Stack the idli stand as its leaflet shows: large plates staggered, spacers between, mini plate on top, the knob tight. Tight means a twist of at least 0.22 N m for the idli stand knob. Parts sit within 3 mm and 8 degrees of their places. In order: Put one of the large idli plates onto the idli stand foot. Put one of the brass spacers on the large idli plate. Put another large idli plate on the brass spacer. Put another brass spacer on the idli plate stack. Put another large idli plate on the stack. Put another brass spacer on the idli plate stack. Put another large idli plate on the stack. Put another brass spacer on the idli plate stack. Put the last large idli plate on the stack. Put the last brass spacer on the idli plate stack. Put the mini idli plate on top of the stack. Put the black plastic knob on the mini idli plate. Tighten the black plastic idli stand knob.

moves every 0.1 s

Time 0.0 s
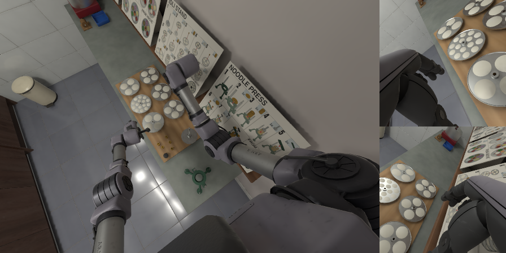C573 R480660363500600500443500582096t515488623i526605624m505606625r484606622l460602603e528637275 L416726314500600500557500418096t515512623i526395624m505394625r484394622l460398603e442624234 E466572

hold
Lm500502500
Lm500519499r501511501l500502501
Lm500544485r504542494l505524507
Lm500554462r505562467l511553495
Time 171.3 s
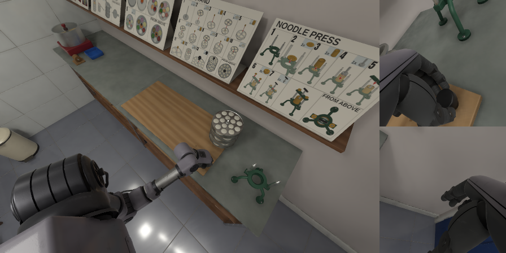C557 R620641216507599490589499545096t515488623i526605624m505606625r484606622l460602603e540646187 L519700316500600500402500480028t515474624i522431625m505431625r488459558l473462553e436655259 E556557

L501478504501497500500t501494499m500503499r500499499
L502469509500494500500t501494499i500503500l500499499
L503465515500489500500t501493499m500504499r500499500
L504464521500485500500t501492498i500504499l500499499
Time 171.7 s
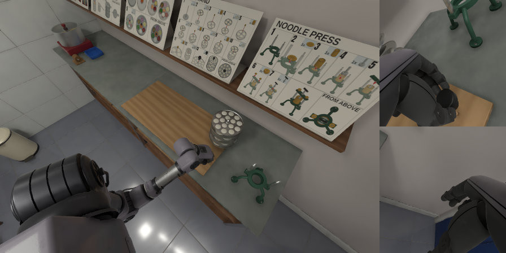C557 R620641216507599490589499545096t515488623i526605624m505606625r484606622l460602603e540646187 L520689320500600500404500472029t515475624i522431626m505431625r488458557l472461552e438655261 E556557

L505465524500482500500
L506463526500481500500t500494499i500503499m500503499
L506462527500480500500l500500501
L505463527500480500500t500492498i500505499m500504498
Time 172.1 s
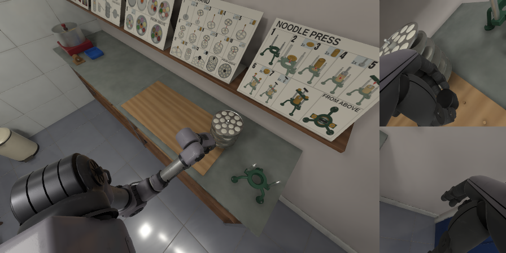C557 R620641216507599490589499545096t515488623i526605624m505606625r484606622l460602603e540646187 L522676328500600500413500451029t515475624i522431625m505432625r488458557l472460551e446655268 E556557

L505464526500480501500t501491498l500499500
L505463527501480501500r500499499
L506463527501480500500t501490498i500505499m500505499
L506465526500481500500t501489498i500506499l500500499
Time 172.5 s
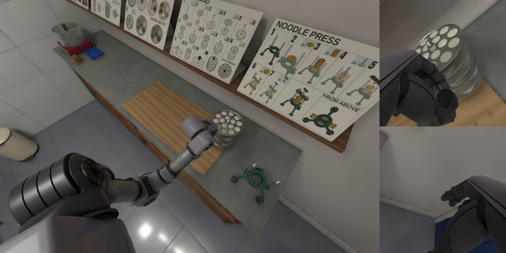C557 R620641216507599490589499545096t515488623i526605624m505606625r484606622l460602603e540646187 L524659341500600500433500426028t515475624i522431625m505432625r488457556l472459552e457653276 E556557

L507468525500480501500m500506499
L509472523500479501500
L512481518500480500500t501491498i500505499m500505498
L514488515501480500500t501493499i500504499m500503499
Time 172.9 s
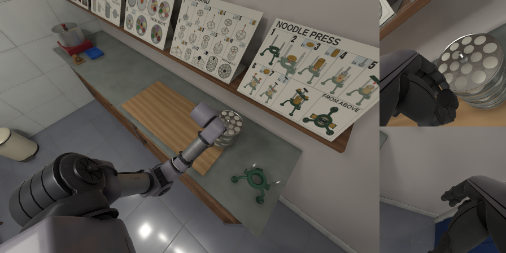C557 R620641216507599490589499545096t515488623i526605624m505606625r484606622l460602603e540646187 L528647350500600499457500410028t515475624i522432625m505432625r488457556l472460551e471648283 E556557

L515494512501480501500t501494499i500503499r500501501l500500501
L517497511501480501500t500495499m500502499r500501502l500501502
L517499510500480500500t500495499i500502499r500501503
L517500510500480500500i500502500l500501502
